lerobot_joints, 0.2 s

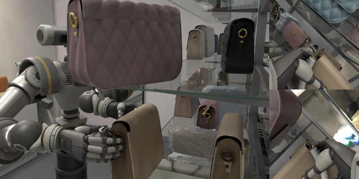R joints 33 57 -11 95 100 -28 54, 646 -325 123, 43 90 -3, 90 -43 -3, 81, tips 13 -11 103, 18 88 104, 4 89 105, -11 90 102, -24 88 86. L joints 101 -9 -102 87 -164 101 15, 612 -184 126, 87 -48 -9, -47 -88 9, 81, tips 13 11 103, 18 -88 104, 4 -89 105, -11 -89 102, -24 -88 86. Torso joints 284. Camera 1034 -716 339, -62 76 -19, 78 63 0
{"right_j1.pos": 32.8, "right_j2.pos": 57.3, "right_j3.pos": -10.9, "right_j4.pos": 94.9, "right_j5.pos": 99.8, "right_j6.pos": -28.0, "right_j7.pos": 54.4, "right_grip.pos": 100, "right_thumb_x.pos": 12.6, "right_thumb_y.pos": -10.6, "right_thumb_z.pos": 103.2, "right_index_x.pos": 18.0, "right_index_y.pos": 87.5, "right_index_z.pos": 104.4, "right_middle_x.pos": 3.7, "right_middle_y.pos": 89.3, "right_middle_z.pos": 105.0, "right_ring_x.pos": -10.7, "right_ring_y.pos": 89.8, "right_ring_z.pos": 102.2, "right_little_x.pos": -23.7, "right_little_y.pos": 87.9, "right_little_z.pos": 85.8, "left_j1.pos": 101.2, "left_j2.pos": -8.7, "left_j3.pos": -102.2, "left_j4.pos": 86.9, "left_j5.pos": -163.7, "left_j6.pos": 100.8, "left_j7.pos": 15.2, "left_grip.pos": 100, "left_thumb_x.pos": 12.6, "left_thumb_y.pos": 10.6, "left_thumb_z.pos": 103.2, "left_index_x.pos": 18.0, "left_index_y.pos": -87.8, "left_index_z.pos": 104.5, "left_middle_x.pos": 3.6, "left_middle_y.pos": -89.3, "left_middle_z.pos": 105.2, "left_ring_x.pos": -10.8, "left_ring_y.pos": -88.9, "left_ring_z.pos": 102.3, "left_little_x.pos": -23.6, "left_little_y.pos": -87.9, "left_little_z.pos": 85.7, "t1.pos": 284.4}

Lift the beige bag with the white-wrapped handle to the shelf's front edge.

{"right_j1.pos": 33.1, "right_j2.pos": 56.7, "right_j3.pos": -11.1, "right_j4.pos": 95.0, "right_j5.pos": 100.7, "right_j6.pos": -29.3, "right_j7.pos": 53.5, "right_grip.pos": 89, "right_thumb_x.pos": 12.5, "right_thumb_y.pos": -10.3, "right_thumb_z.pos": 103.3, "right_index_x.pos": 17.1, "right_index_y.pos": 75.0, "right_index_z.pos": 107.3, "right_middle_x.pos": 3.7, "right_middle_y.pos": 79.4, "right_middle_z.pos": 106.3, "right_ring_x.pos": -10.5, "right_ring_y.pos": 89.7, "right_ring_z.pos": 102.2, "right_little_x.pos": -23.7, "right_little_y.pos": 87.8, "right_little_z.pos": 85.8, "left_j1.pos": 101.1, "left_j2.pos": -8.9, "left_j3.pos": -102.1, "left_j4.pos": 86.8, "left_j5.pos": -163.8, "left_j6.pos": 99.3, "left_j7.pos": 15.2, "left_grip.pos": 89, "left_thumb_x.pos": 12.6, "left_thumb_y.pos": 10.3, "left_thumb_z.pos": 103.3, "left_index_x.pos": 16.6, "left_index_y.pos": -75.2, "left_index_z.pos": 107.3, "left_middle_x.pos": 2.3, "left_middle_y.pos": -78.7, "left_middle_z.pos": 106.3, "left_ring_x.pos": -11.3, "left_ring_y.pos": -88.5, "left_ring_z.pos": 102.4, "left_little_x.pos": -23.6, "left_little_y.pos": -87.9, "left_little_z.pos": 85.7, "t1.pos": 284.2}
